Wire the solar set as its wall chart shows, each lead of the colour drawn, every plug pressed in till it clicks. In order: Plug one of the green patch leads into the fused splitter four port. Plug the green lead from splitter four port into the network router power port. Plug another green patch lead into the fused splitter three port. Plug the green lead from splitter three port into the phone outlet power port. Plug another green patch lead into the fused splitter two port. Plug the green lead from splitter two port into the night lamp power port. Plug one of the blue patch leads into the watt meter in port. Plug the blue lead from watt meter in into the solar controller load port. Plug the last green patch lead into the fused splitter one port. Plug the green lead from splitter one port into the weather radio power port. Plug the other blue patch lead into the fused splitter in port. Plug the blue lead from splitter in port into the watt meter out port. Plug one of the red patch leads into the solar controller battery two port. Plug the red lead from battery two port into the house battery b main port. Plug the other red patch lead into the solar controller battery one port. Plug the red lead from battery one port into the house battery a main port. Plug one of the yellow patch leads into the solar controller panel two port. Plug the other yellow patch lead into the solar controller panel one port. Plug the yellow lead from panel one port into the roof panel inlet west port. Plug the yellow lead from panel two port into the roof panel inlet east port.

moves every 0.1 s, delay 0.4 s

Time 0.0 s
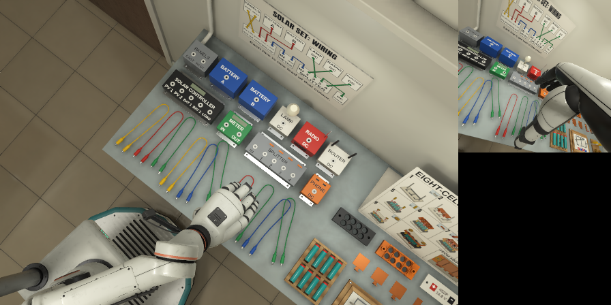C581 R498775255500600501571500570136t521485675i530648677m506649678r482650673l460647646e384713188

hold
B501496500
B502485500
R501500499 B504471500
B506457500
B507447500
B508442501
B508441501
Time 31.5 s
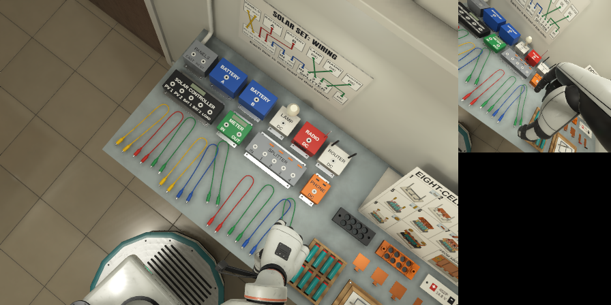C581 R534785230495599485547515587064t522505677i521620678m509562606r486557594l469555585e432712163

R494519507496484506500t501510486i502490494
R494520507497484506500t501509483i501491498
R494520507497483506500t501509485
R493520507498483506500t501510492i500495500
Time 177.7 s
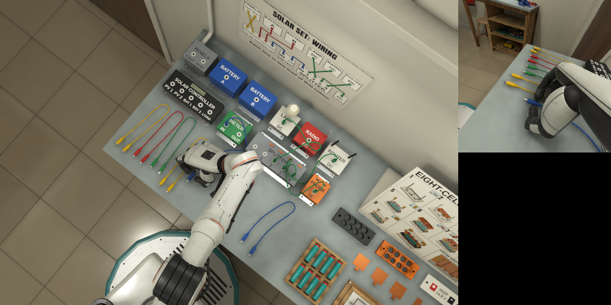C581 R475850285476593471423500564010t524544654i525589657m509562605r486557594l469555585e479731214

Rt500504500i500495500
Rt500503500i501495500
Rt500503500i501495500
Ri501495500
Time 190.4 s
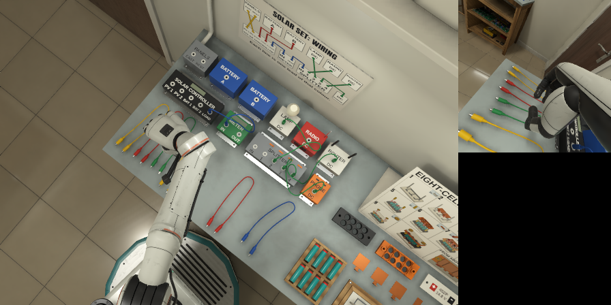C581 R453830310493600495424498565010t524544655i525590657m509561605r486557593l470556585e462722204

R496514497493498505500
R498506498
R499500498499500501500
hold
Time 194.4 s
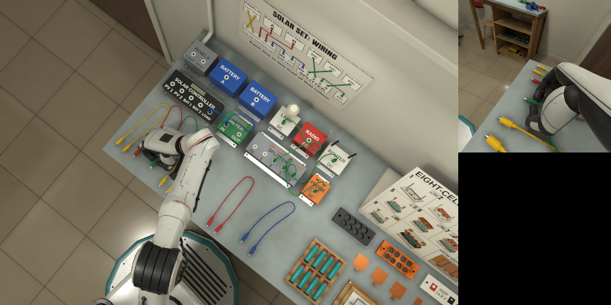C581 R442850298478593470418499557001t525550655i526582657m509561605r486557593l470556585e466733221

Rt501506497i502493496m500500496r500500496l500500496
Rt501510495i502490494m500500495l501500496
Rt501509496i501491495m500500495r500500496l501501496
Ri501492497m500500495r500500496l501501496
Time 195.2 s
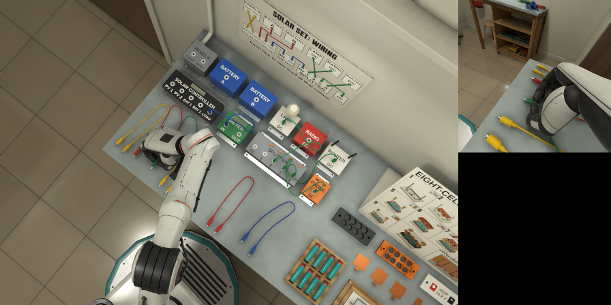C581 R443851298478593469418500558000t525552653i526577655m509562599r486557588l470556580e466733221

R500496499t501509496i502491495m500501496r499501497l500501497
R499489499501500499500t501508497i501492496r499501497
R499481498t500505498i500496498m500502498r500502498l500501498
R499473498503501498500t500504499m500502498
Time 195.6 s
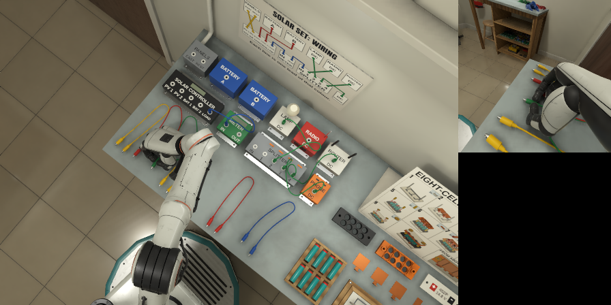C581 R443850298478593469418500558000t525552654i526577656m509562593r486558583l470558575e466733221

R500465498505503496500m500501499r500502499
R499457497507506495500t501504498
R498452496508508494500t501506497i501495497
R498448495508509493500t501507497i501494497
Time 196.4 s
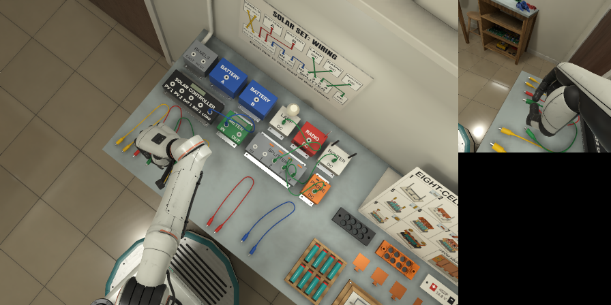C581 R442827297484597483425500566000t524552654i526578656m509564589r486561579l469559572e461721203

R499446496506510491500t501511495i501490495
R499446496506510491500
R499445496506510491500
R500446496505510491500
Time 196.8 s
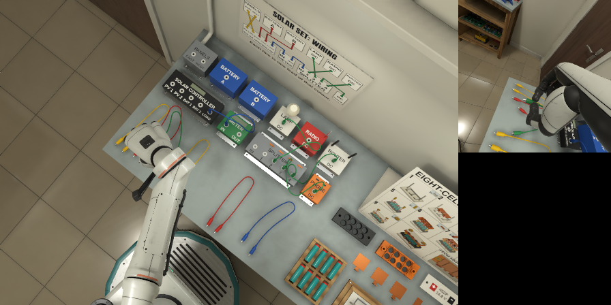C581 R442803296494600495436500577000t525553654i527577656m509564589r486561579l469559572e456714181

R500446497505510490500
R500446497504510490500
R499447498504510491500
R499448500503510493500
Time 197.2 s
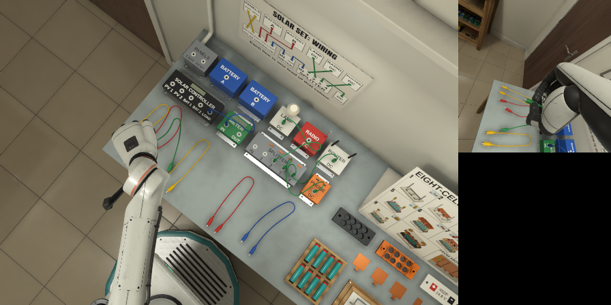C581 R443780295507600504449500586000t525553654i526577656m509564589r486561579l469559572e453712165

R500450501501510495500
R501454502500510497500
R502462501500510499500
R505469499499510500500
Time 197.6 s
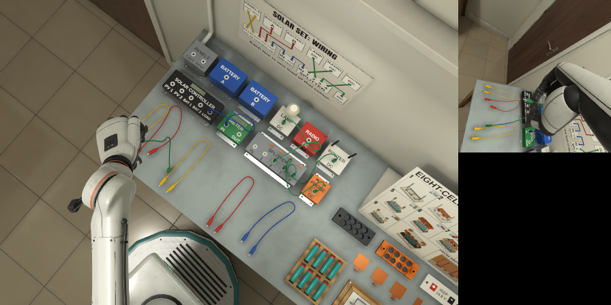C581 R443757294521597509463499593000t525553654i526577656m509564589r486561579l469559572e453713159

R508477495499510500500
R512484491499510499500
R516491487499510499500
R518496485500510499500
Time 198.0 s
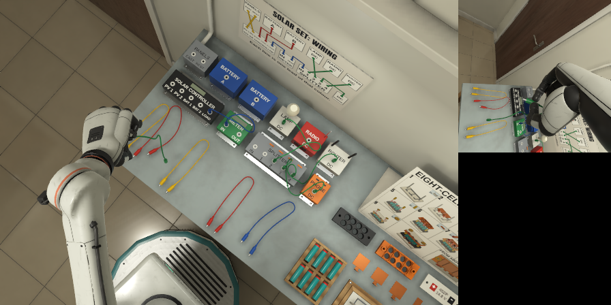C581 R444738295525597507478499598000t525553654i526577656m509564589r486561579l469559572e453712163

R519499485500510500500
R520500484499511500500
R521500484499511499500
R520499484499510499500
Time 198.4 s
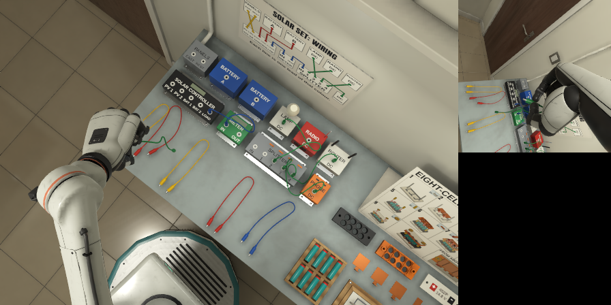C581 R449732291526597502494499600000t525553654i526577656m509564589r486561579l469559572e453712165

R520499484499510499500
R520500484499510499500
R520500484500511500500
R518501486500510500500
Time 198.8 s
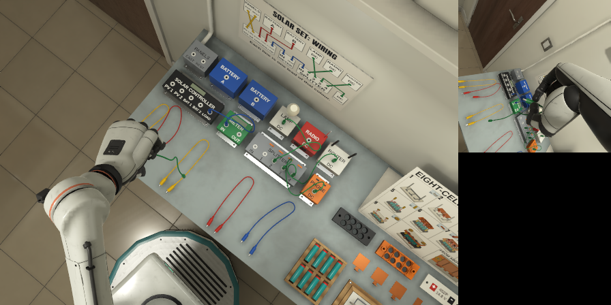C581 R458732284525597498510499600000t525553654i526577656m509564589r486561579l469559572e454713159

R516503488499509499500
R512506492499507499500
R507511495499504499500
R504516497499502499500t502509496i502491496
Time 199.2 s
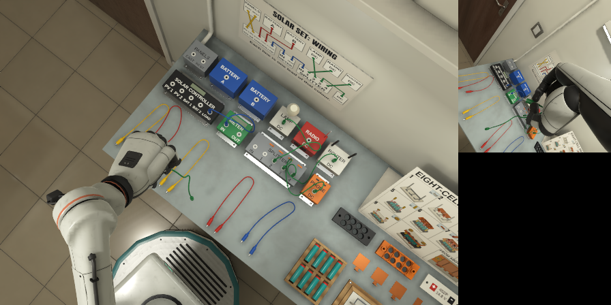C581 R466732277524597495525499597000t525553654i526577656m509564589r486561579l469559572e454713155

R502520498t501505498i501495498
R501525499t501504498i501496498
R501530499
R502532499500496499500
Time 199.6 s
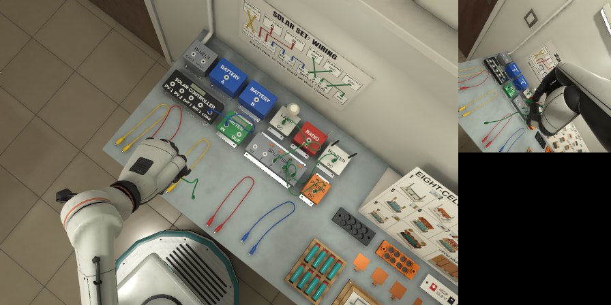C581 R470736274524597492534500594000t525553654i526577656m509564589r486561579l469559572e454713153

R503534498499489498500t501506497i501494497
R511534501499485496500t501507497i501493497
R524532506502485495500t501508497i501492496
R533528510504486494500t501509496i501491495
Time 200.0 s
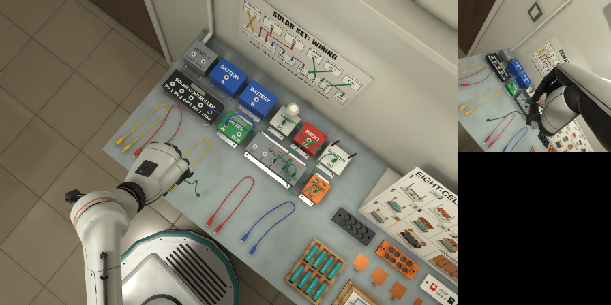C581 R471748274525596491534500594000t525553654i526578657m509564589r486561579l469559572e454714149

R537522512506488494500t502511495i502491495
R539521513508489493500i502490495
R540521512509491492500t502511495
R538522511509493492500
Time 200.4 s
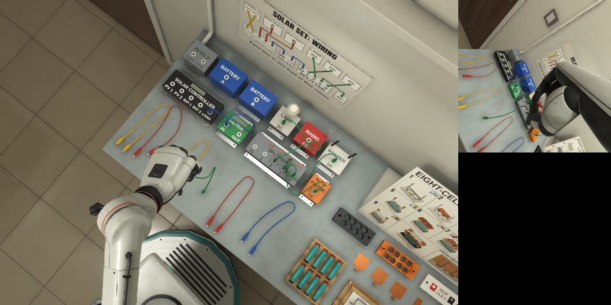C581 R478763277532595496514499599000t525553654i526577657m509564589r486561579l469559572e452715144

R538525511508493491500
R537527510507494490500
R537529509507496489500
R535529508507497488500
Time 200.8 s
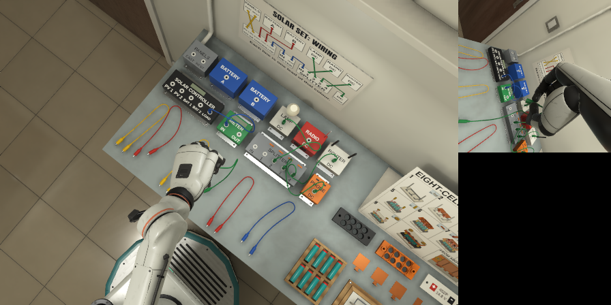C581 R494772283541590511498489599000t525553654i526577657m509564589r486561579l469559572e448715144

R534531508506497488500
R533530507505498488500
R531529506504499487500
R529529506502500487500
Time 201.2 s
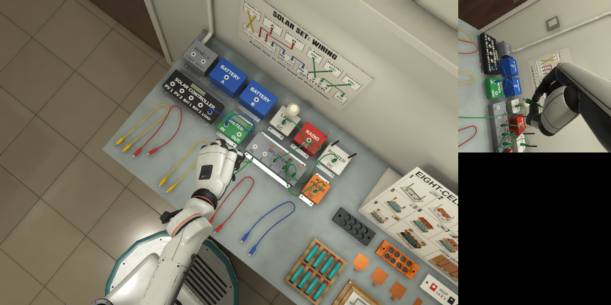C581 R510784289552582522489481597000t525553654i526577657m509564589r486561579l469559572e446714148

R530530506501502486500
R530532508500502485500
R527533509499502484500
R524535509497502484500
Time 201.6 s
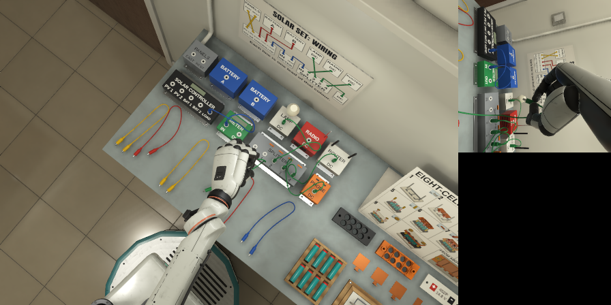C581 R524796293565571528483477596000t525553654i526577657m509564589r486561579l469559572e449713158

R521537510495502483500
R515537512495501483500
R504535512494500484500
R495530510494498487500
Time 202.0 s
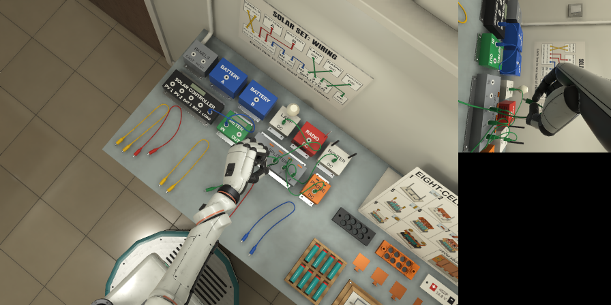C581 R537809297579556525482482597000t525553654i526577657m509564589r486561579l469559572e457713173

R491524508495498492500
R492515506497498496500t501509496i501492496
R496506503t501505498i501495498
hold
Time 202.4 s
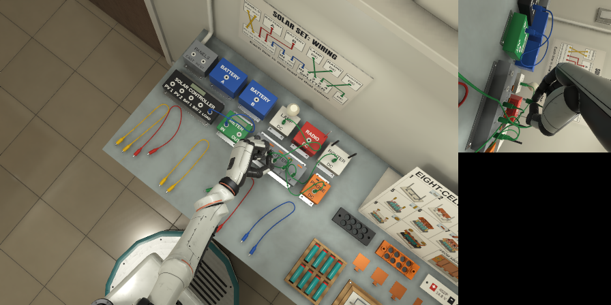C581 R542824302590539520480495598000t525553654i526577657m509564589r486561579l469559572e465717192

hold
hold
R500504499502500500500
R499508499503500499500
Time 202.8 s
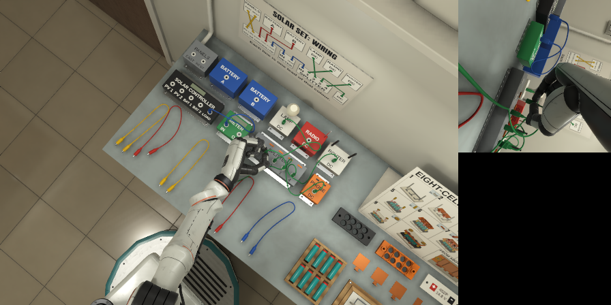C581 R539829304592535520478500598000t525553655i526577657m509564589r486561579l469559572e466721200

R499508498t501506497
R499504499t501507497i501493496
R500504499t501506497i501494497
R500504499t501505498i501495498
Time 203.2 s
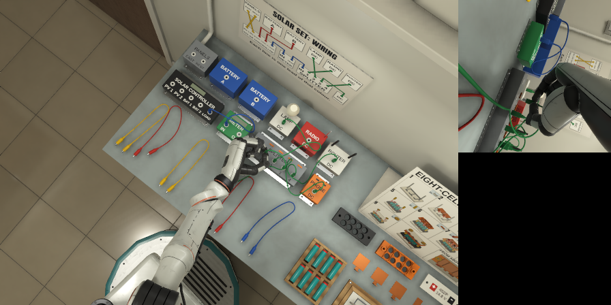C581 R539831304592534521478499598000t525553655i526577657m509564589r486561579l469559572e467721201

R500504498
R500503498i501495497
Rt501506497
Rt501507497i501493497
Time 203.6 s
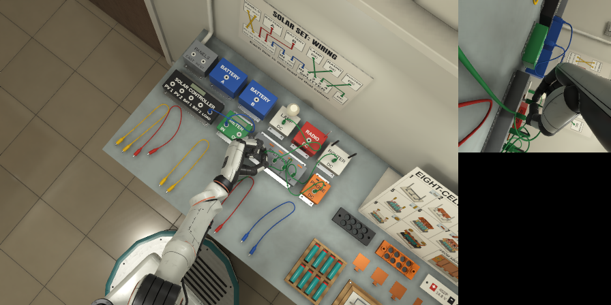C581 R539833304592533521478498598000t525553654i526577657m509564589r486561579l469559572e468722204

Rt501508496i501492496
Rt501510496
Rt502513494i502489493m500500501
R500502499t504519490i504482489r500500501l501500501
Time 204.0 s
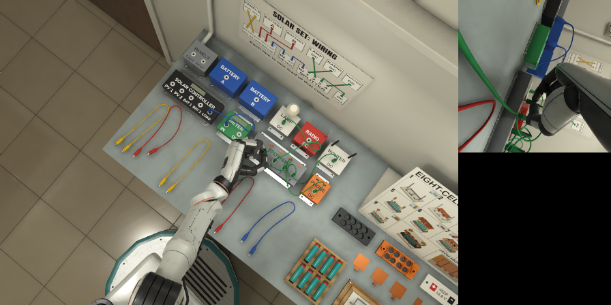C581 R539834304592533521478498598000t525553655i527577657m509564589r486561579l469559572e468723205

R501504499501500501500t504522488i505480487
R501507498t504523488i505479487r499500500
R500510497r499501499l500500499
R499512497
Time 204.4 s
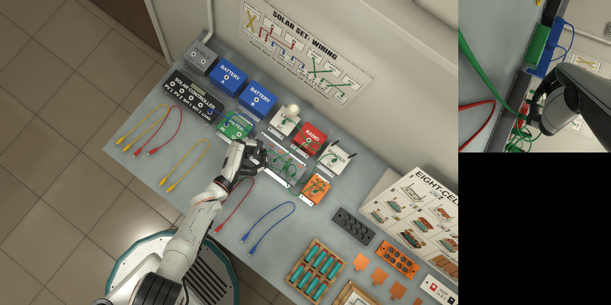C581 R539834304592533521478498598000t524553655i526577657m509564589r486561579l469559572e468723205

R500513497m500500499
R500510498
R500508497
R500504498
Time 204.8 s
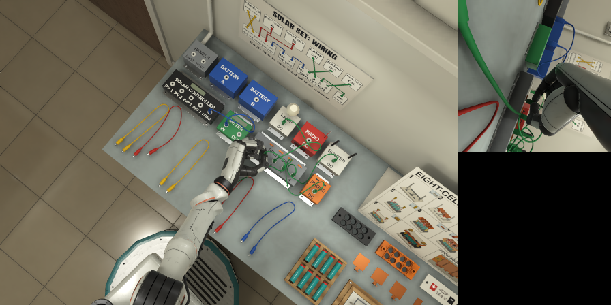C581 R539835304592533522478497597000t524554655i526577657m509564590r485561580l469559572e469724206

R500500499
R500500500
hold
R500500499
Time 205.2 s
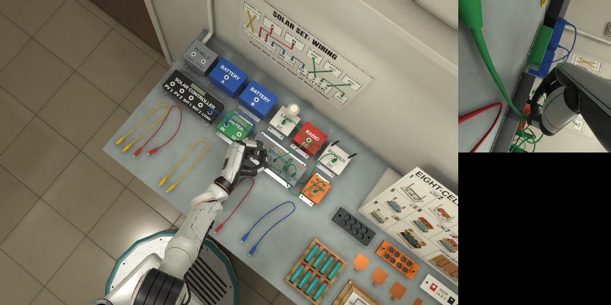C581 R539836304592533522478497597000t523554655i526577658m509564589r485561579l469559572e469724207

hold
Rt503517491i504483490
Rt501506497i501494497
Rt500499500i500501500
R500501499t500499500
Rt500498500i500502500
Rt500497500i499502500
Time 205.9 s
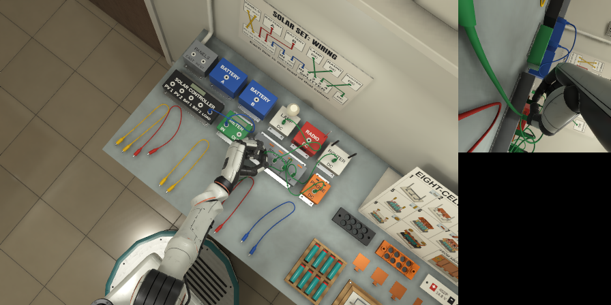C581 R539836304592534522478497597000t524554655i526577657m509564589r485561579l469559572e469724206

Rt500494500i499507500m500499503r500499502l500499502
Rt501491500i499510499m500499508r500500505
Rt501495500m500499508r500497508l501497507
Rm500500509r500499504l501499504
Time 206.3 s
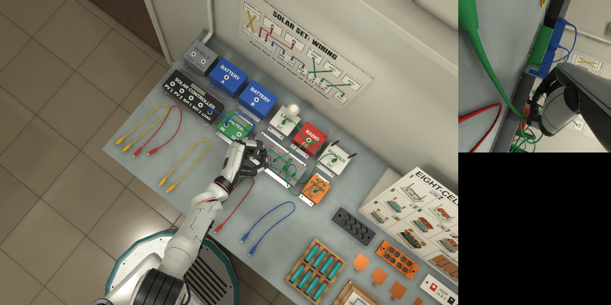C581 R539837304592534522478497597000t523552655i526579658m509564589r485561579l469559572e469724207

Ri500501500m500500508r501496506l501498507
Ri500499500m500500503r500498507l501499506
Rm500500503r500498505l501499505
Rr500500503
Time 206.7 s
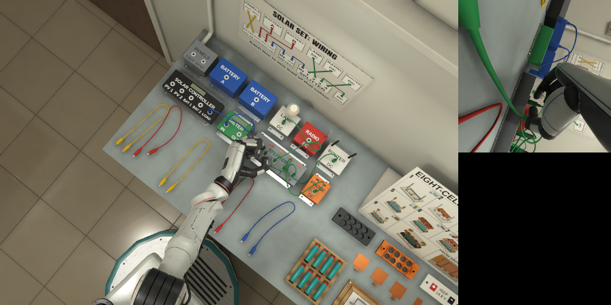C581 R539837304592534522478497598011t524544655i525589657m509563596r486560585l468557576e469724207

Rr500501501
Rm499500502r500501501
R499498499
R497496498
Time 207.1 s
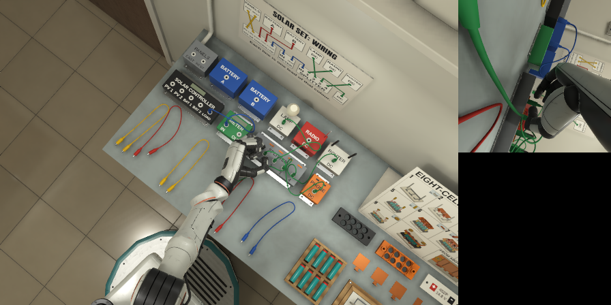C581 R539837304592534522478497598010t524544655i525589657m509562602r486556593l469555584e469724207

R494493497
R492490497
R490486497
R493480497501500501500
R495475498502500502500
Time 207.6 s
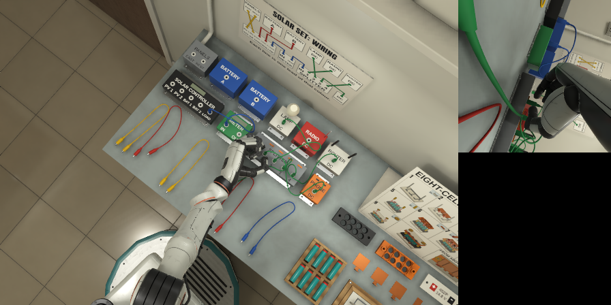C581 R539836304592534522478497598010t524544655i525589657m508562605r486557594l470555584e469724206

R497475497501500505500
R495478495499500509500
R493483492497500512500
R490488490496500512500
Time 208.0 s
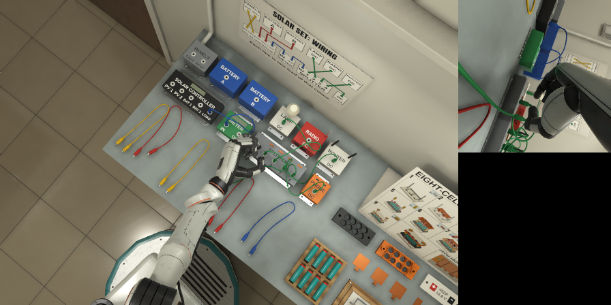C581 R535830303591534522478496597010t524544655i525589657m508562605r486557594l470555584e465721201

R488491489496499512500
R488494488495498513500
R488496487495498513500
R488498488494498513500
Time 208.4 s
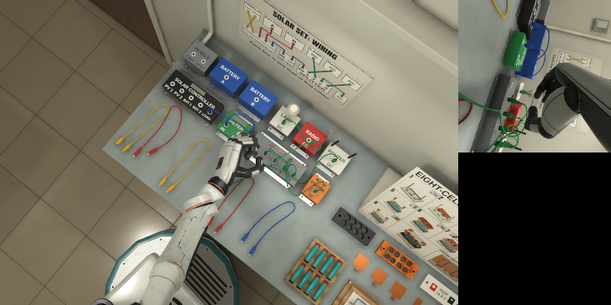C581 R532822301587545522478495597010t524544655i525589657m508562605r486557594l470555584e461716189

R488499488494498514500
R489499488494498514500
R490501487494498514500
R490501488493498515500
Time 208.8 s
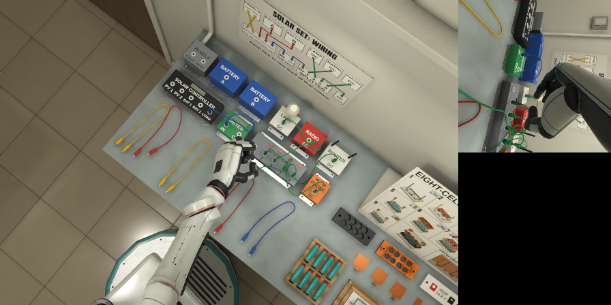C581 R526821297577561520476498597010t524544655i525589657m508562605r486557594l470555584e458713178

R489503488493497516500
R490503489493497516500
R490504489493497516500
R491504489493498516500
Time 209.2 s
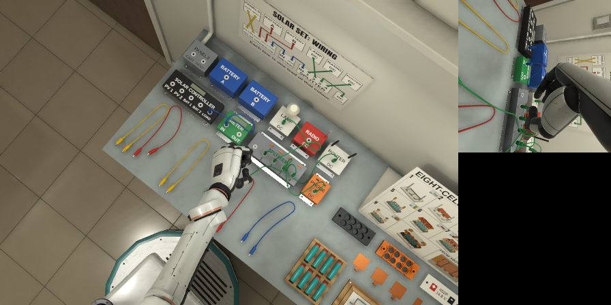C581 R520821291563576516473502596010t524544655i525589657m508562605r486557594l470555584e456713172

R491506489493498516500
R492507490493498517500
R494508491493498517500
R495510492493498517500
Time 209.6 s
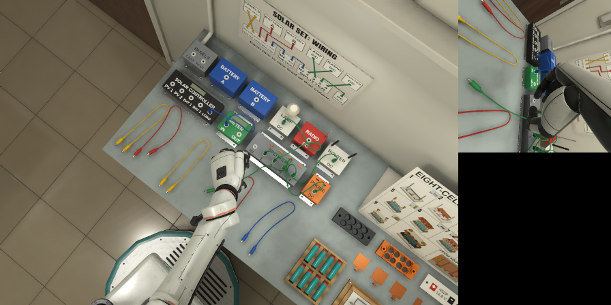C581 R514824286543590510467505594010t524544655i525589657m508562605r486557594l470555584e457713172

R495511493494498517500
R496512494494499517500
R498512495494499518500
R499513496494499518500
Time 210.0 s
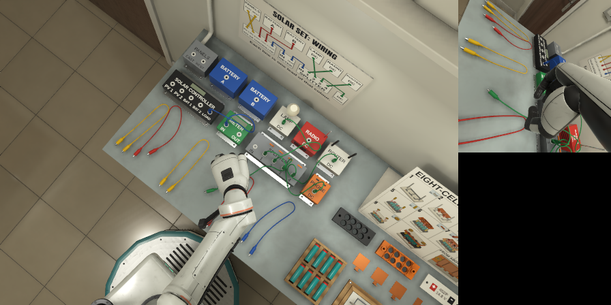C581 R509827282520598502462506592010t524544655i525589657m508562605r486557594l470555584e461713177

R499514496495499517500
R499514496495500517500
R498515495495500514500
R497515495496500511500
